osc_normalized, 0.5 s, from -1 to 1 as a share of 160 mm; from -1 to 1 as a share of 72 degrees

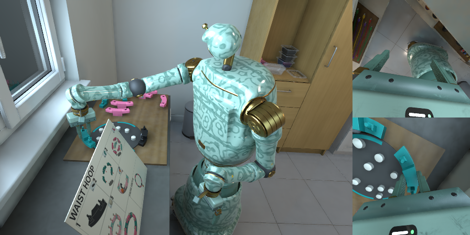R 664 -238 868, 0 1 -100, 98 18 0, 30. L 254 237 692, 0 0 -100, 0 -100 0, 110. Base. Camera 696 665 1533, -42 -73 -54, -89 45 8

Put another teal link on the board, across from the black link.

[-0.003, 0.003, -0.029, 0.001, 0.002, 0.001, 0.98, 0.000, 0.000, 0.000, 0.000, 0.000, 0.000, -1.00, 0.000, 0.000, 0.000]
